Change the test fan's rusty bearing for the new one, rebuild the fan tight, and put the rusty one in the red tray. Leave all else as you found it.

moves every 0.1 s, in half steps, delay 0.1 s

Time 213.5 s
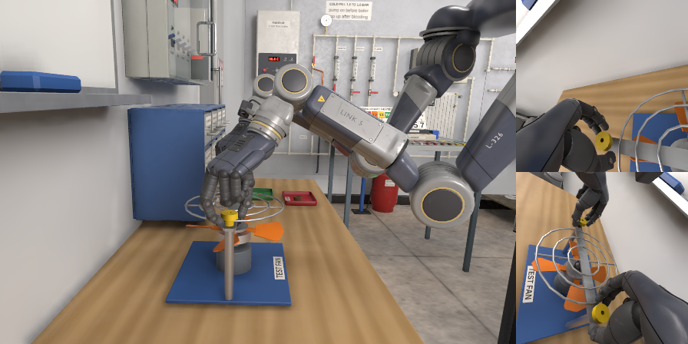C512 R489550452500600500457500410033t515523624i523571625m507571626r490540566l479539560e561530461 L488550393499600501566499575033t515477624i523430626m506429625r490459565l478460558e572535397

R503496503500384500500t500505500i500495500m499494500 L503496500499382499500t500496501i500506500m500505500l501501501
R503496500499392499500 L504496498499390499500l500501501
R503498503499408499500i500495500m500494500 L503496497500406500500t500496500i500506500m500505500
R503498503499448501500t500504500i500496500m500496500 L501496499500448500500i500501499m500501499
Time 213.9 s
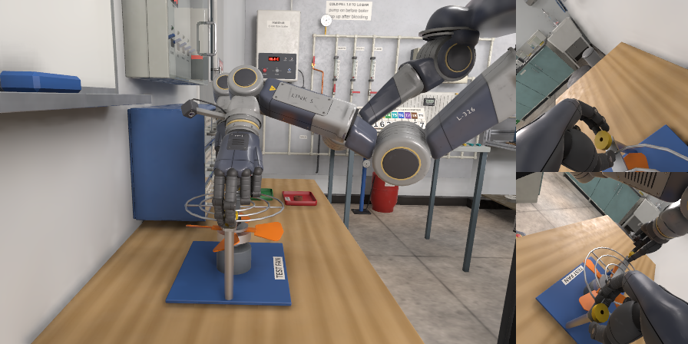C512 R489550452501600500539500408024t515527624i523566625m506566626r490540566l479539560e547513469 L488550393500600500488500599025t515474625i524434626m506433626r490460566l479461560e558517404

R504498501499496501500t500506498i500497499m500496498r500500499l500500499 L503498500500496500500t500492498i500504499m500504498r500500499l500500499
R506498500500548500500t501516495i499492497m500491496r500500497l500500497 L504498501500548500500t501483494i499508497m500509496r500500497l501500497
R504498498500586500500t502525491i498488496m500487494 L504498501500586500500t502474490i498513496m500513495
R503498497500606500500t502519494i499491497m500489495r500500497l501500497 L504498501500608500500r500500497l501499497
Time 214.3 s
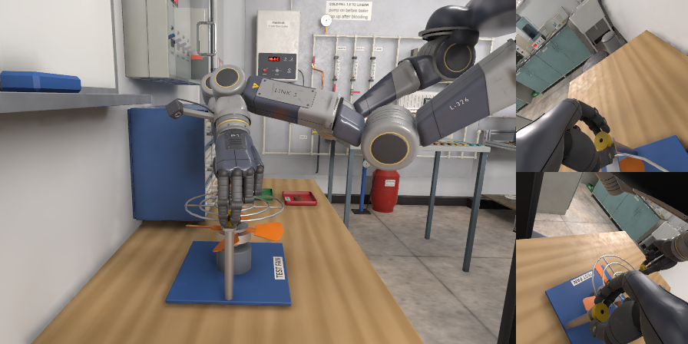C512 R489550452500600500529500404020t515529624i524564625m506566625r490540564l479539558e551520467 L488550393500600500498500600019t516469623i524437625m506434625r490460564l479461558e563524403

R503498497500616500500t503519494r500500497l501501498e568572454 L504498501500616500500t501476491i498513496m499514495r500500497l501500497
R503498497501618499500t503521493i498490497m499487495l501501498 L504498501500618500500r500500497l500500498
R503498497501618499500t504524491i498489497m499486494r500500497l500500498 L504498498501618501500r500500497l500500498
R501498499501620501500l500500498 L504498498501620501500t500478492i498512496m500512495r500500497l500500498
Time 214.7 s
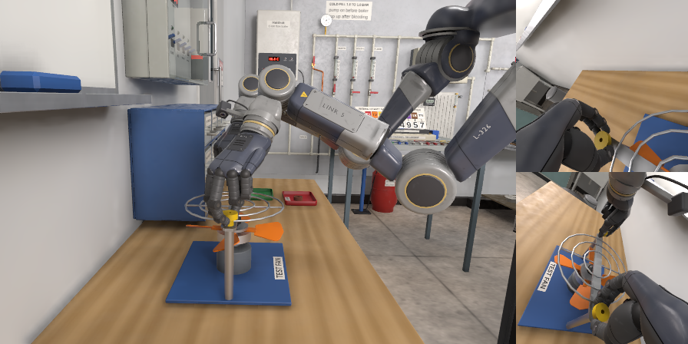C512 R489550452501600500447500415020t515530624i524563625m507565625r490540561l479540555e567534457 L488550394501600500574499567018t517469623i524437625m506434625r490460561l479461555e575539393

R501498499501620501500r500501497l500500498 L504498498500620503500t499480493i498511497m500511496l500499498
R500498500500618500500l500501498e554518460 L504498498500618503500t499481494i499510497r500499498l500499498
R500498500500618500500t503522492i498490496m499487494r500501498l500501498 L504498498500618500500t499482494m500510496
R500498500500620500500t502520493i498491497m499488495r500501498 L501498499500620500500t499483494i499509497r499499498l500499499
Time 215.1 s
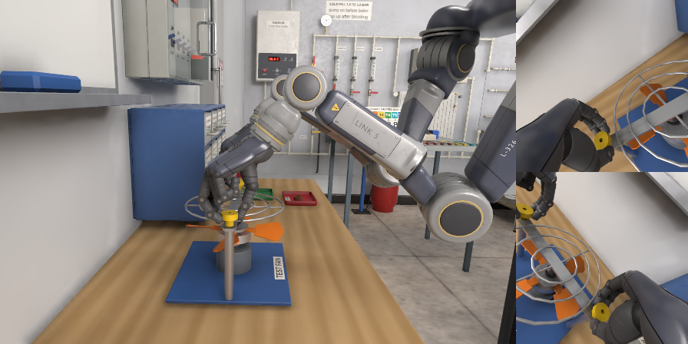C512 R489550452501600500401501488019t516530624i524564625m507565625r490541558l479541553e580540449 L489550394500600499599500485019t516469624i524437625m506434625r491459558l479460552e576542384

R499498501500620500500t502519493i498492497l500501499 L501498499503620500500t499485495i498508497m500509496r499499499e440470473
R499498501501620499500t502519494m499489496r500501499l500501499 L501498499503620500500i498506498m500508497l500499499
R500498503501620499500r499502499 L501496499501620499500r500498499
R500498503501620499500t502521493i499491497m499488495 L500496497500618500500t500481494i499507498m500509497
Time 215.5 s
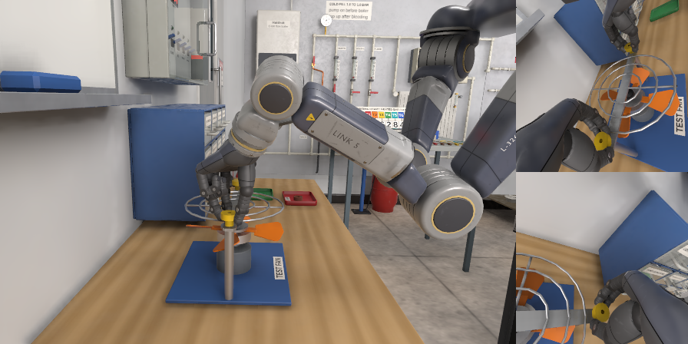C512 R489550451501600499428501569020t516530624i523564625m506565625r490542556l478542551e576533439 L489550393500600499550499413019t516470624i523438625m506435625r490458557l478459551e562534377

R502498504500620500500 L499496499501618501500t500480493i499508497
R502498504501614501500 L500496500503616500500i499509497
R503498506503608500500t502519493m500489495 L500496500500608500500t499482494i499508498m500508497
R503496506501574499500t501509498i499496499m500495498 L500496500500572500500t499492498i499503499m500504499
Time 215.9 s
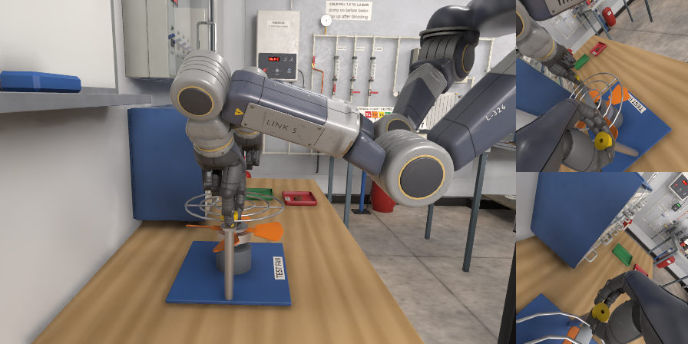C512 R488550452500600500506500600019t516530624i524564625m505565625r490543556l478542551e561514435 L489550393500600500466500406019t517470624i524438625m506435625r490457556l478458551e547516371

R504496504500526500500t500499500i500501500m500501500 L501496501500526500500t500501500i499500500m500499500
R503498503499470501500t500499500i500502500m500502500 L503496503500470500500t500502500i500499500m500499500
R503498500499422501500t500498500i500503500m500503500 L503498503500422500500t499503500i500498500m500497500
R504500498500396500500t500498499i500504500m500504500e575584499 L503498503500396500500t499503500i500496500m500496500e560582521
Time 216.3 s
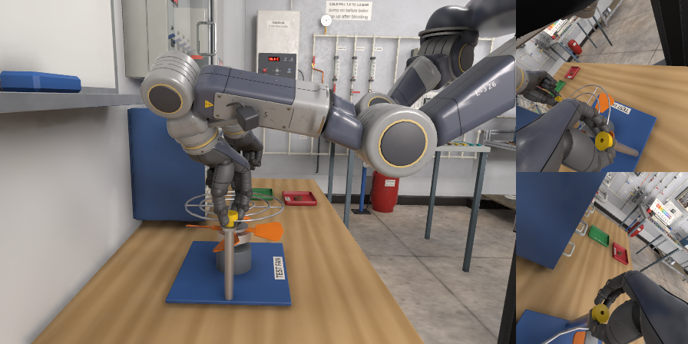C512 R488550452500600500511500599024t516527624i524565625m505567625r490543556l478542551e564518435 L489550393500600500462500407023t517473624i524436625m506433625r490457556l478458551e550520371

R506500500500386500500 L503498503500386500500t500503500
R504500501500382500500t500497500r500499501l500500501 L503498503500382500500t500503500
R503500503500380500500r500498504l501498503 L502498504500382500500t500502500i500498500r500501502l500501501
R503498503499380501500i500501501l501497504 L502498504500382500500t499501500i500498500r500500504l501503503
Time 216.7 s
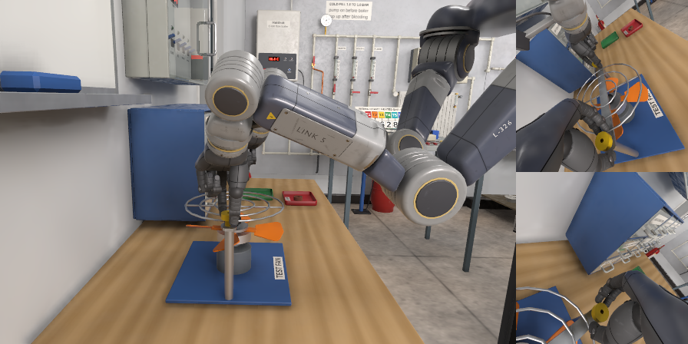C512 R489550452501600500432501574030t516524624i524569625m506570625r490542556l478542551e578535441 L489550393500600500545500411030t516476624i523432625m506430625r490457556l478458551e566536378

R504498501499382501500t499499501i500502501m501501500r500499507l500499503 L500498503500382500500i500498500r500501504l501502505
R504498501499382501500l500500502 L500498503500382500500r500502507
R501500501500380500500r500500504l500500502 L500498503500380500500i500499500r500502505l500500502e538512539
R501500501500380500500r500500502 L500500503500380500500r500501504l500499503
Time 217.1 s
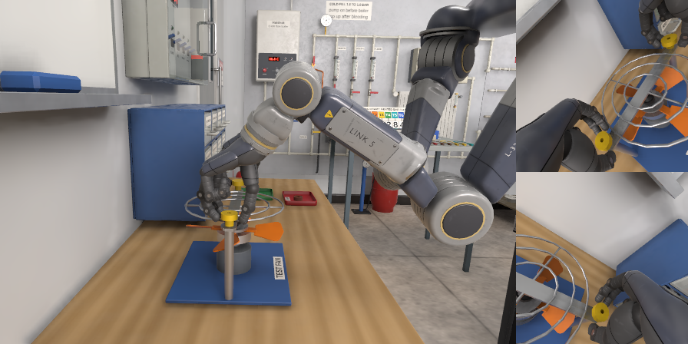C512 R489550452501600500400501494033t515523625i524570626m506571625r490541563l478540555e578539450 L489550393500600500598500478032t516477624i523430625m506430625r490459563l479461556e577542385

R503498503497382500500r500500502l500500502 L499498501500382500500r500500502
R503498503497382500500e426462535 L499498501499382499500l500500502
R500498503497380500500l501500502 L499498501499380499500r500500501l500500501
R501498501499380499500 L499498501499380499500l500500501
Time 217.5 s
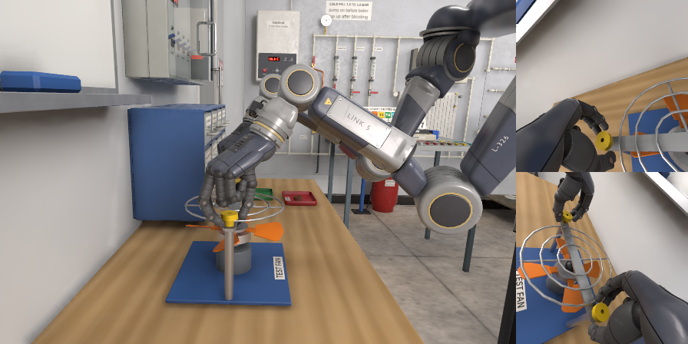C512 R489550452500600500442500419033t515523625i524571626m506571625r490541566l478540558e564532458 L488550393500600501578500562032t516477624i523429625m506430625r490460566l478460558e574537395

R503498503500380500500 L500498500499380499500
R503498503499384501500t500506500i500494500m500495500l500499501 L503498500499384499500t499496500i500504500m500505500l501501501
R502496504497392500500 L504496498500392500500
R503496503500414500500t500506500i500494500m500495500 L503496497500414500500i500504500m500505500
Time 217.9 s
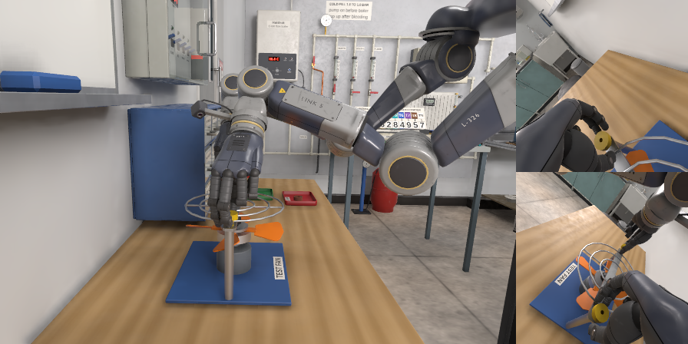C512 R489550452500600500525500403027t515526625i524568626m506569625r490541566l478539559e549516468 L488550393500600500502500600028t515475624i523431625m506432626r490460566l479461559e560520404

R504498501500454500500t500502500i500499500m500499500 L501496499500454500500t500497500i500504500m500500499
Rt501510497i499495498m500495498r500500499l501500499 Lt500497500m500499499
Rt502521493i499490497m499491497r500500497l501501497 Lt500499500i500501500m500503499
Rt502525491i498488496m499489495 Lt501491497i499504498m500508498r500500498l500499498
